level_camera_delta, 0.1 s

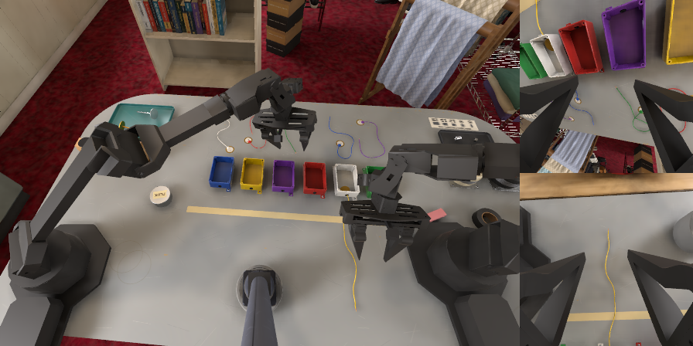R 224 527 143, -5 84 -55, -100 -1 7, 50. L 83 544 430, 31 95 -4, -89 30 34, 66. Camera 1504, 0 85 53, 100 0 0

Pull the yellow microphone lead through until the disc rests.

done
